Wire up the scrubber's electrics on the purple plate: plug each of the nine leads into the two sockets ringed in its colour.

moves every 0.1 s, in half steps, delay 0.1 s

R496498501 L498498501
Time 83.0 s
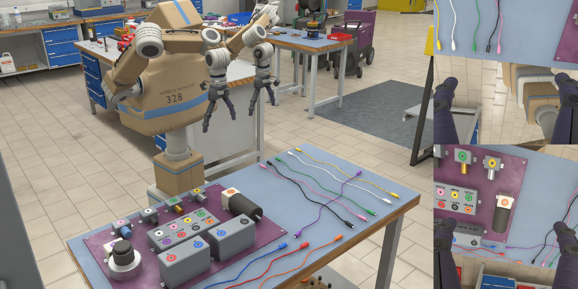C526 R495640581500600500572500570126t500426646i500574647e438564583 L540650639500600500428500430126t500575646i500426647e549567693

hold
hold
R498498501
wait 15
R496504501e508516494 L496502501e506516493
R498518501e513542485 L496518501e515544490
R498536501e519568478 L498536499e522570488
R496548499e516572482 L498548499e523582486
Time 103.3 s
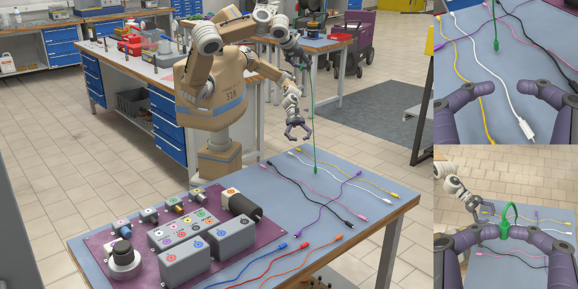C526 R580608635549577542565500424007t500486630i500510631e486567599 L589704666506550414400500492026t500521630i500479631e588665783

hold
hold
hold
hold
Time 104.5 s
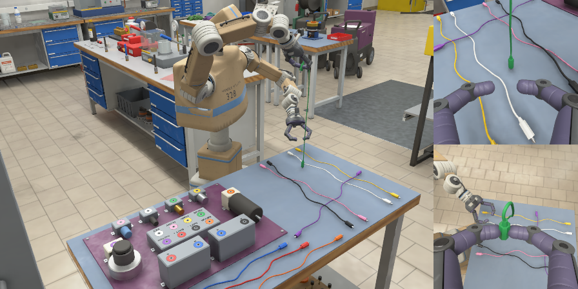C526 R580608635549577542565500424007t500486630i500510631e486567599 L589704666506550414400500492026t500521630i500479631e588665783

hold
hold
hold
hold
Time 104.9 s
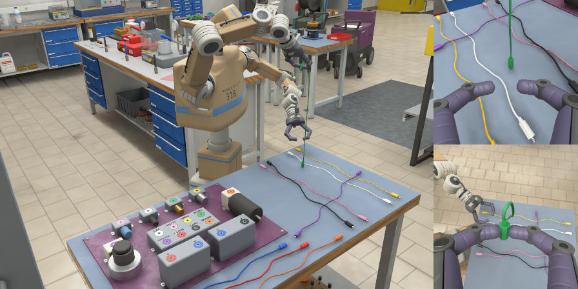C526 R580608635549577542565500424007t500486630i500510631e486567599 L589704666506550414400500492026t500521630i500479631e588665783

L496508484502500501500
L493520467504500501500
L492534448508500502500
L492544435512500503500
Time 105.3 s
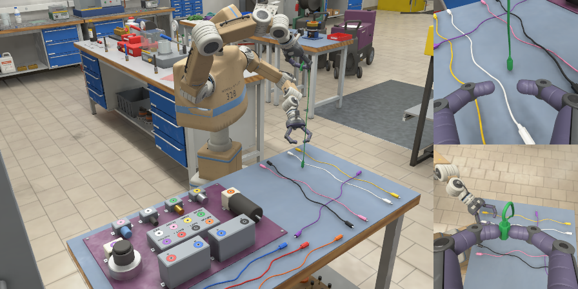C526 R580608635549577541565500424007t500486630i500510631e486567599 L588707661506552415400499492026t500521630i500479631e588666779

L492548427513498504500e500510406
L494548429514498502500e496506407
L496542436e488506419
L498534449
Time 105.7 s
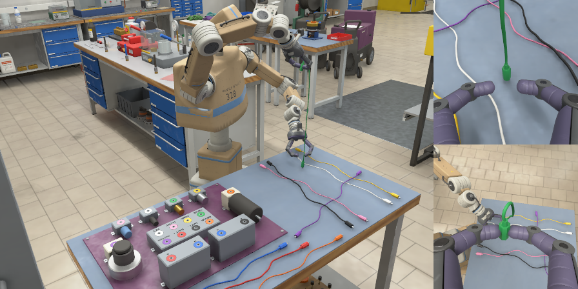C526 R580608634549577542565500424007t500486630i500510631e486568599 L587717647505559420400498492026t500521630i500479631e588669761

L497524466
L499514481
L498504491
hold
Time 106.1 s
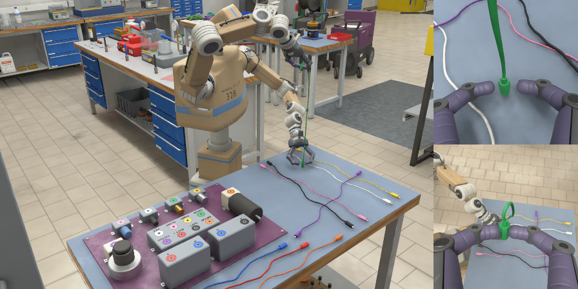C526 R580608634549577542565500424007t500486630i500510631e486567599 L587722640505560420400498492026t500521630i500479631e585671752

L499498502
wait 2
Lt500495500i500505500
hold
Lt500495500i500505500
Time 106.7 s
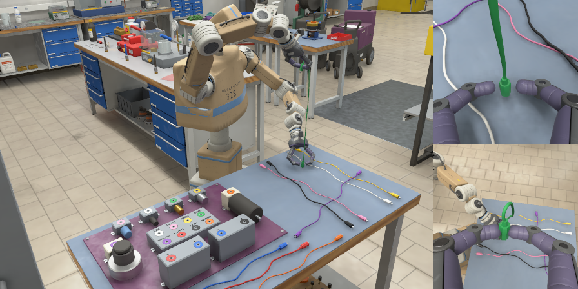C526 R580608634549577542565500424007t500486630i500510631e486567599 L587722640505560420400498492021t500519630i500481631e585671752

Lt500497500i500505500
Lt500498500i500505500
Lt500497500i500505500
Lt500497500i500505500
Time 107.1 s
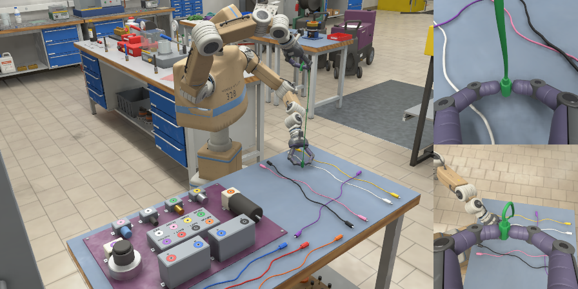C526 R580608634549577542565500424007t500486630i500510631e486567599 L587722640505560420400498491012t500515630i500486631e585671752

Lt500492495i500514492
Rt500511494i500481486 Lt500484487i500526479
Lt500478481i500533468
R498498501 L498494501t500479483i500532470
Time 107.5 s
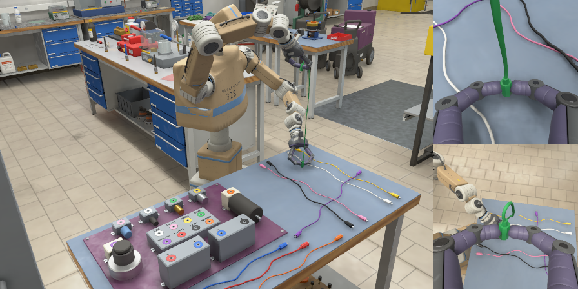C526 R580608634549577542565500424007t500486630i500510631e486567599 L587722640505560420400498491007t500512628i500489630e585671752

R494506492500504500500 L499482502t500478484i500534470
R489518480501510502500 L502464499498502501500t500479485
R481540457503518505500e488524463 L514438496494506498500
R476564439502524507500e486540448 L524418495492508498500
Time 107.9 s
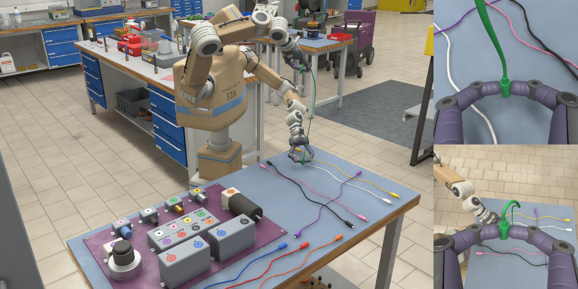C526 R579611631550577540561501421007t500486630i500510631e484568597 L588718639504559419400497493006t500512628i500489630e586670752

R475580434500526506500e487548444 L539410495492510493500
R480592440496528505500e490548449 L550408494490512493500
R490598457495528503500t500514491i500478483e499540460 L559410497488510490500
R503600476494524498500t500516489i500475480e512534472 L560412501488506490500
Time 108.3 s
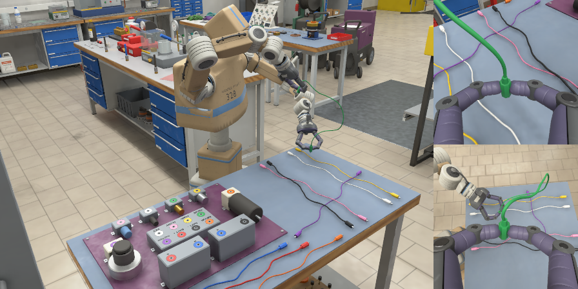C526 R575628618554579530545503411007t500486630i500510630e481577586 L596700638501553415400502500006t500512628i500489630e592662753

R516600496493522494500t500518487i500472476e528530483 L557408504490502493500
R525594514495518490500t500521485i500470473e543528490 L552412507493500494500
R528584527497516489500t500523483i500468469e551526496 L545416509493500496500
R528574531500514487500t500524482i500467467e554526499 L540424507493500496500
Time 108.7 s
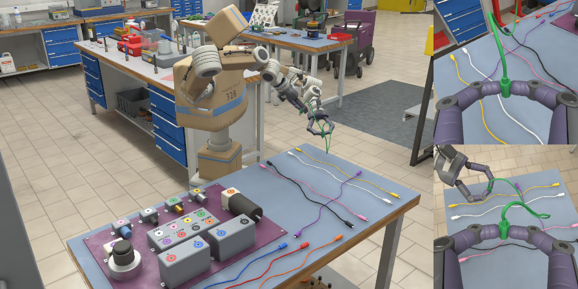C526 R579649617561577519532499405007t500486630i500510630e485583582 L608682638503548412400507501006t500512628i500489630e596652754

R522550525499510489500 L529448508495500496500
R513532518500506492500t500523481 L519462506
R504514509t500522482i500468470 L507480504
Rt500519485i500471475 Li500534468
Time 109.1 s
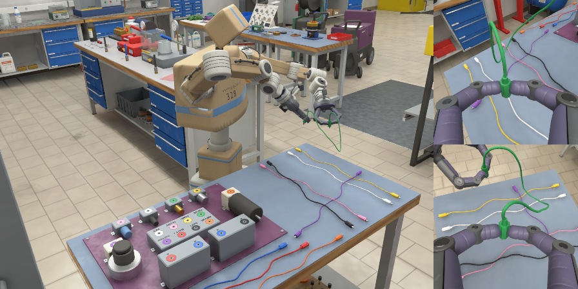C526 R583659621566573515526497403007t500486631i500510630e493587582 L614672639503545411400509501006t500512628i500489630e598646755

Rt500516488i500475480
Rt500513491i500479485
Rt500511492i500482487
hold
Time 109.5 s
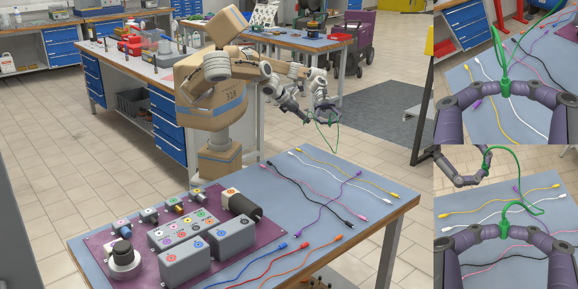C526 R583659621566573515526497403007t500486631i500510630e493588582 L614672639503545411400509501006t500512628i500489630e598646755

R499496502
R501496502
hold
hold
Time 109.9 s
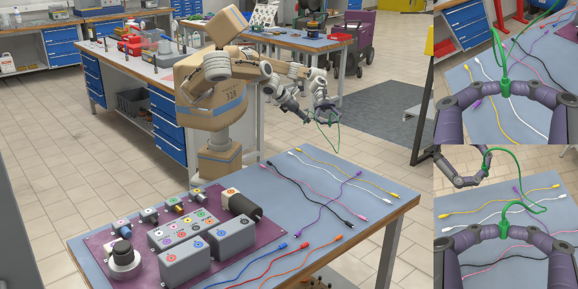C526 R584659621566573515526497403007t500486630i500509630e493588582 L614672639503545411400509501006t500512628i500489630e598646755

L499496502
hold
hold
hold
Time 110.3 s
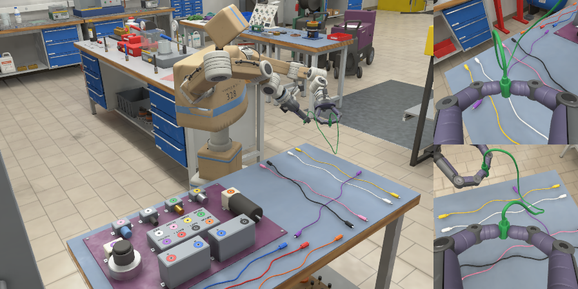C526 R584659621566573515526497403007t500486630i500509630e494588582 L614672639503545411400509501006t500512628i500489630e598646755

hold
hold
B499497496
B495491486
B490482473
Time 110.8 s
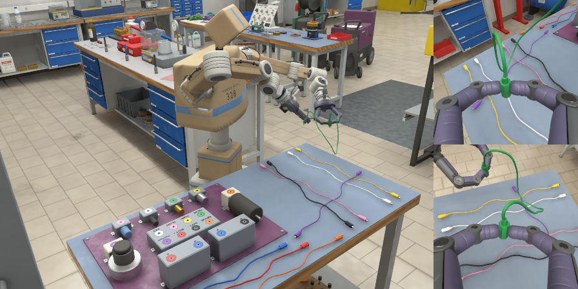C526 R583659620566573515525497403007t500486630i500509630e493588582 L613672638503545411400509501006t500512628i500489630e598646755

B485473461
B481464448
Rt500512492i500482488 B477458439
B473452429
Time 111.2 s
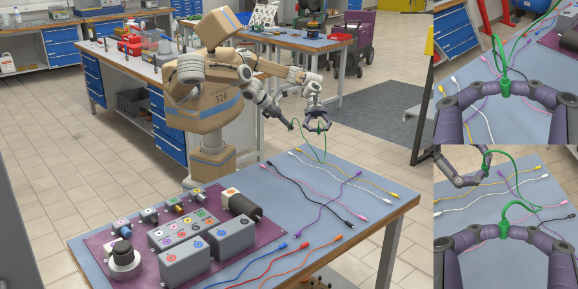C526 R561659602568573506513497401007t500486630i500509630e471588576 L593672616492545411401509514006t500512628i500489630e594646737

B470449424
Lt500479486i500534467 B469447421
B468445418
B468446419
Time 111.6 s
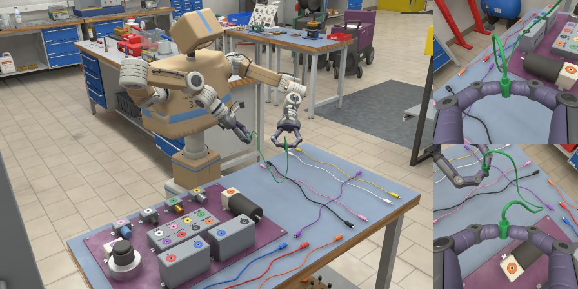C526 R516659577568573492491497400007t500486630i500509630e424588571 L551672583473545415407509535006t500512628i500489630e578646703

B470448423
B472452428
B475456435
B479462444
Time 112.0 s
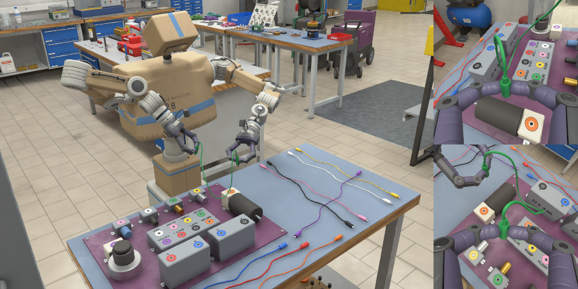C526 R468659562564573478470497405007t500486630i500509630e376588576 L503672561455545423416509554006t500512629i500489630e555646671

B484470456
B488479469
B493487482
hold
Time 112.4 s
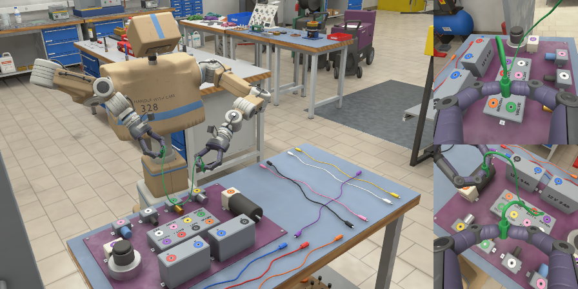C526 R441659558561573470459497409007t500486630i500509630e348588584 L476672553447545428423509563006t500512629i500489630e538646655

hold
Ri500483489
hold
hold
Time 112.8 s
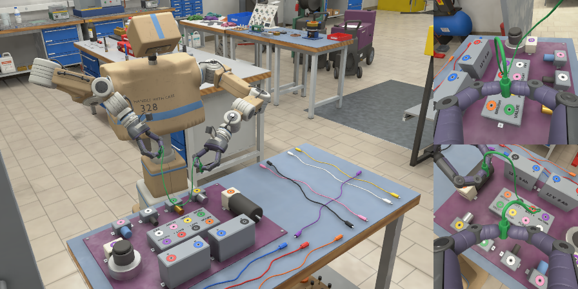C526 R440659558561573470459497409007t500486630i500509630e346588585 L475672553446545429423509563006t500512629i500489630e536646653

L499496504
hold
hold
hold
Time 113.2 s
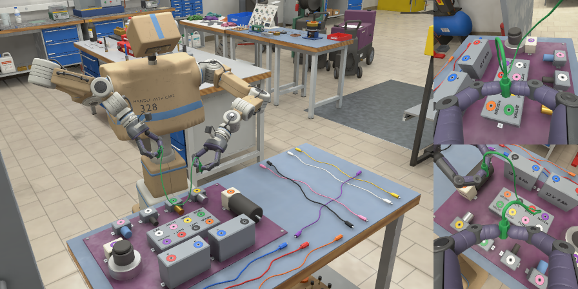C526 R440659558561573470459497409007t500486630i500510630e345588585 L475672553446545429423509563006t500512629i500489630e536646653

R507510504499502498500 L498504499
R513524506495504494500 L497512495501500498500
R524550509495510488500 L495526488502500499500
R532570511494514484500e537566459 L494538484504500501500i500534466
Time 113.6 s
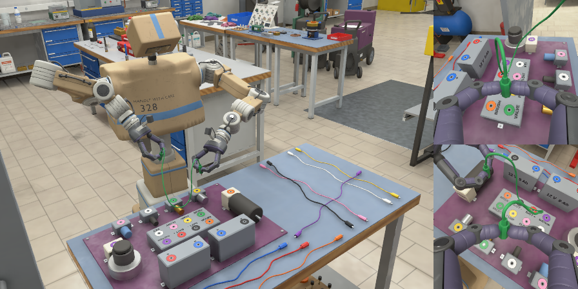C526 R442662558562571467457496410007t500486630i500510630e347589584 L475674552447546429423509563006t500512629i500489630e535646653

R535580515491518481500t500514490i500481488e545580455 L494542484507498504500
R532576520489520480500t500516488i500478484 L496538484507496504500
R526576526489524480500t500518486i500475481 L492540483505496504500
R520578531492528479500t500516488i500478484 L491550481505496504500
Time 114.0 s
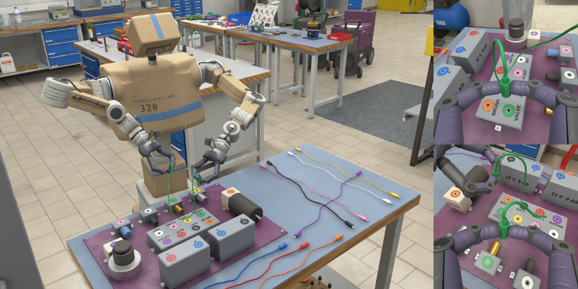C526 R449678561566561455445498416007t500486630i500510630e356602576 L474683548446548430422504563006t500512629i500489630e531649650

R509574534494534479500t500518486i500475481 L491550483505494504500
R501568534491536481500t500520484i500472478 L491544487505494504500
R495560532489534486500t500522482i500469474 L489546488504494501500
R487556523490532493500t500524479i500467470 L489548488504494501500
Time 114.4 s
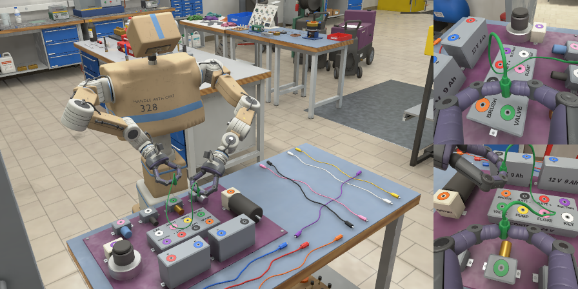C526 R450694567561549438428503431007t500486630i500510630e371622572 L472694544447549430420500560006t500512629i500489630e524653647

R477546508492526500500 L486540490502494499500
R483530501493514502500t500523481i500468472 L490528493499496498500
R492514500t500521483i500470476 L494514498499498498500
Rt500518486i500474481
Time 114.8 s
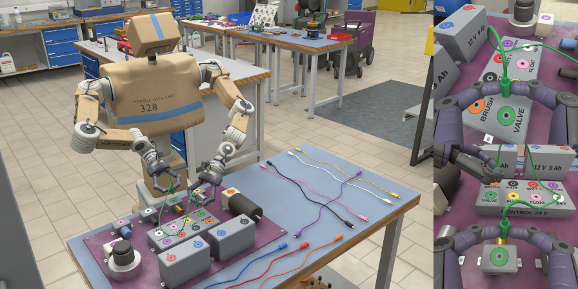C526 R447703568551546427418500443007t500486630i500510631e372645575 L470702541450550429418500558006t500512629i500489630e518656645

Rt500514489i500479486
R499496502500502500500t500512491i500483489
hold
R499496502500500500500
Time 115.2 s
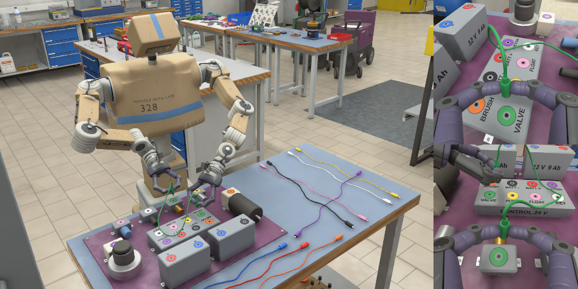C526 R447703567550545427418500443007t500486630i500510631e373645575 L470702541450550429418500558006t500512629i500489630e518656645

hold
hold
hold
hold
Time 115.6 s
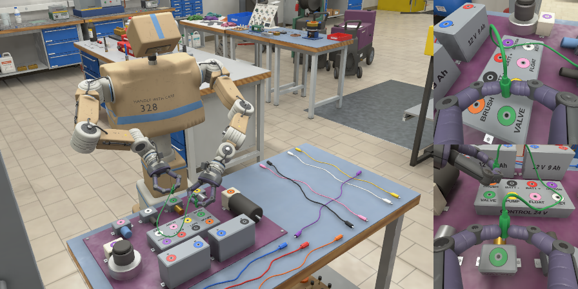C526 R447703567551545427418500443007t500486630i500510631e372645575 L470702541450550429418500558006t500512629i500489630e518656645

R499498504 L499496504
R497498503 L497496503t500480487i500534465
hold
hold
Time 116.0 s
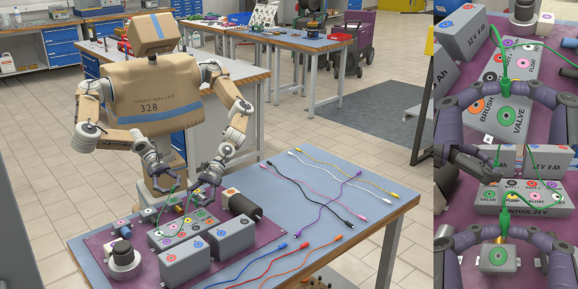C526 R446703567551545427418500443007t500486630i500510631e373645575 L469702541450550429418500558006t500512629i500489630e518656645

hold
hold
hold
hold
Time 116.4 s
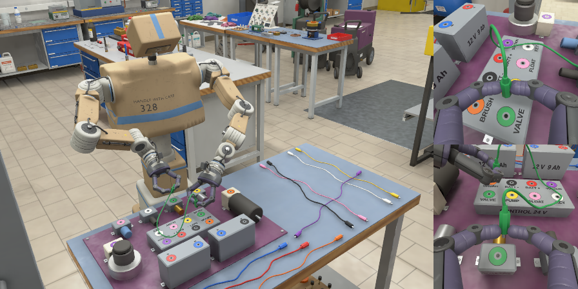C526 R446703567551545427418500443007t500486630i500510631e372645575 L469702541450550429418500558006t500512629i500489630e517656645

hold
Rt500511493i500482488
R501496504 L501498504
R499500510 L504502509498500501500
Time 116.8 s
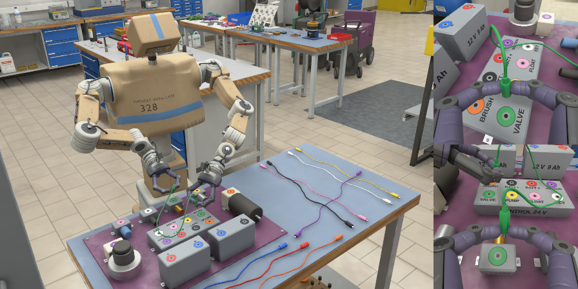C526 R446703567551545427418500443007t500486630i500510631e372645575 L469702541450550429418500558006t500512629i500489630e517656645

R497508516 L510510515495500503500
R498520520498500501500 L515522521493500504500
R500530523497500503500 L516532523488500505500
R499530518497500503500 L511532518490500505500
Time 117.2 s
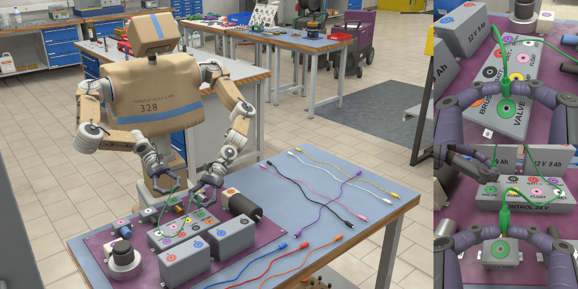C526 R446706570551545426418499443007t500486630i500510631e375646575 L471705544449547427418501558006t500512629i500489630e520659648

R497524510 L505526510
R499516502 L501516504
R500512500 L497514503
R499508502 L499510504
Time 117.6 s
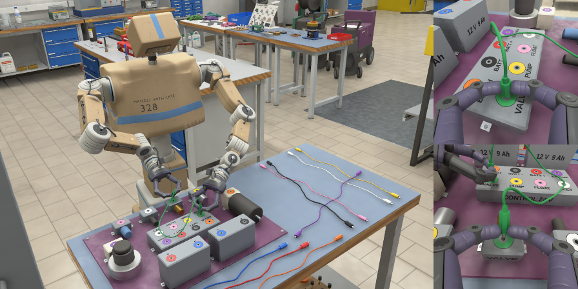C526 R446711572550545426418498443007t500486630i500510631e380647577 L473711545448543426418501557006t500512629i500489630e520664651

R499504504 L498508506
R499502504 L498506506
R498502501 L498506506
R499502502 L498510506
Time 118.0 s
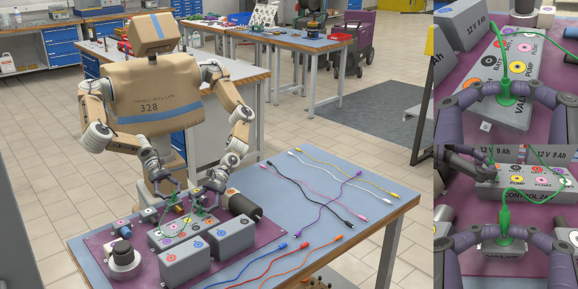C526 R446713572550545426418498443007t500486630i500510631e382647577 L473711545448542426418501557006t500512629i500489630e519665651

R499504502 L498512506
R499504502 L498512506
R500504500 L498516506
R499506502i500482487 L498518506
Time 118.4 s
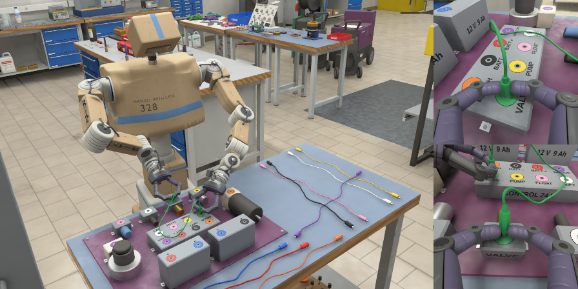C526 R446714572550545426418498443007t500486630i500510631e383647578 L472712545448542425418501558006t500512629i500489630e518665651

R499508502t500513492i500479484 L498520506
R499510502t500516489i500475480 L498516506
R499508502t500518487i500472476 L498516506
Rt500520484i500470472 L498518506
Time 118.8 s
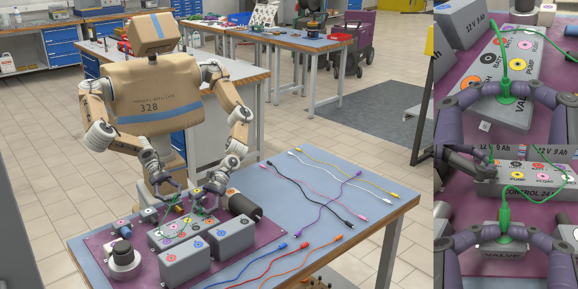C526 R446715571550545426418498443007t500486630i500510631e384646578 L472713545448542425418501558006t500512628i500489630e517665650

R497504503t500522482i500468469 Lt500478483i500533470
Rt500523481i500467467
L500516506502500499500
hold
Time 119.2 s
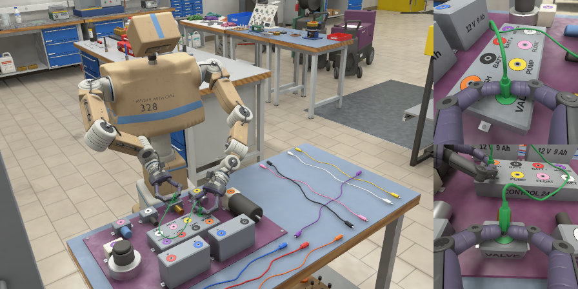C526 R446715571550544426418498443007t500486630i500510631e385646578 L472713545448542425418501557006t500512628i500489629e517665650

Rt500520485i500470473
R499502504t500509494i500485490 L500516506
R499500504500500500500t500499500i500500501
R498496506t500497500i500503500
R495492509t500495500i500505500
